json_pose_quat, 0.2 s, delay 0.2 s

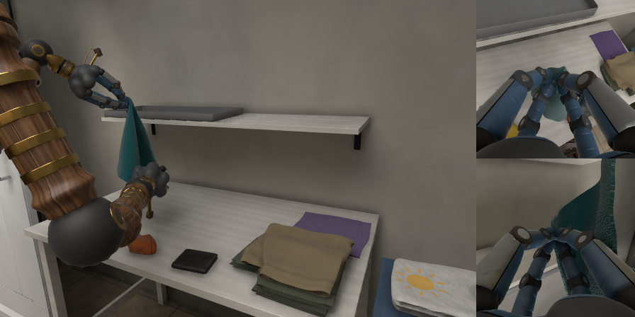R 704 -23 191, 83 53 -15, -27 63 72, 4, tips 0 -13 180, 11 1 181, 1 10 183, -11 -3 182. L 660 57 467, 68 -44 -58, 13 -71 69, 2, tips 0 10 180, 14 -3 181, 2 -11 180, -11 2 182. Base. Camera -153 -836 545, 85 46 -25, 47 -88 -3
{"right": {"position": [0.704, -0.023, 0.191], "rotation": [0.500, 0.095, 0.753, 0.417], "gripper": 0.004, "thumb": [0.000, -0.013, 0.180], "index": [0.011, 0.001, 0.181], "middle": [0.001, 0.010, 0.183], "ring": [-0.011, -0.003, 0.182]}, "left": {"position": [0.660, 0.057, 0.467], "rotation": [0.323, 0.868, 0.195, 0.321], "gripper": 0.002, "thumb": [0.000, 0.010, 0.180], "index": [0.014, -0.003, 0.181], "middle": [0.002, -0.011, 0.180], "ring": [-0.011, 0.002, 0.182]}, "base": [0.000, 0.000, 0.000]}

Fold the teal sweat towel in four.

{"right": {"position": [0.697, -0.050, 0.202], "rotation": [0.480, 0.039, 0.790, 0.379], "gripper": 0.000, "thumb": [0.000, 0.004, 0.170], "index": [-0.018, 0.000, 0.163], "middle": [0.000, -0.020, 0.164], "ring": [0.018, 0.000, 0.162]}, "left": {"position": [0.653, 0.066, 0.461], "rotation": [0.296, 0.890, 0.137, 0.319], "gripper": 0.000, "thumb": [0.000, -0.009, 0.169], "index": [-0.014, 0.000, 0.163], "middle": [0.000, 0.015, 0.163], "ring": [0.018, 0.000, 0.163]}}
